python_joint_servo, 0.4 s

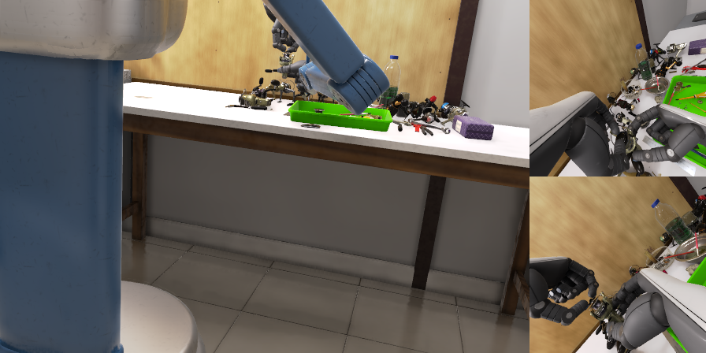R joints 28 41 -37 90 16 -11 122, 901 -223 893, 51 85 -11, 85 -52 -9, 23, tips 21 43 176, 33 87 178, 8 88 177, -15 61 79, -31 59 72. L joints 85 -4 -83 46 74 -60 25, 917 -208 954, -13 -5 -99, -88 47 9, 4, tips 25 -47 155, 25 -82 157, 9 -62 96, -14 -59 85, -30 -57 77. Torso joints 348. Camera -987 -665 1040, 93 24 -28, 27 -96 8
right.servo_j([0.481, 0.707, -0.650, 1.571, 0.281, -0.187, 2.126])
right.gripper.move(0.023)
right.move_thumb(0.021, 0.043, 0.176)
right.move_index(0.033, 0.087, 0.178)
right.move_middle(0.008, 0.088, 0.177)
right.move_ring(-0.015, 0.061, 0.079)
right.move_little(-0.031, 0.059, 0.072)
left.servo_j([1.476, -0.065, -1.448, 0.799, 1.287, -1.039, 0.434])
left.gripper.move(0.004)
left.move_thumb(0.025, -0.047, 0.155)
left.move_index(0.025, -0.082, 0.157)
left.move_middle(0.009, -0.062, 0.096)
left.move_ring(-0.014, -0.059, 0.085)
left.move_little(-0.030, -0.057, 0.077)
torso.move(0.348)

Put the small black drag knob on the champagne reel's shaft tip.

right.gripper.move(0.008)
right.move_thumb(0.027, 0.077, 0.164)
right.move_index(0.030, 0.066, 0.170)
right.move_middle(0.008, 0.071, 0.169)
right.move_little(-0.030, 0.059, 0.072)
left.servo_j([1.474, -0.068, -1.448, 0.795, 1.286, -1.037, 0.433])
left.gripper.move(0.000)
left.move_thumb(0.025, -0.049, 0.154)
left.move_index(0.025, -0.079, 0.156)
left.move_middle(0.009, -0.063, 0.095)
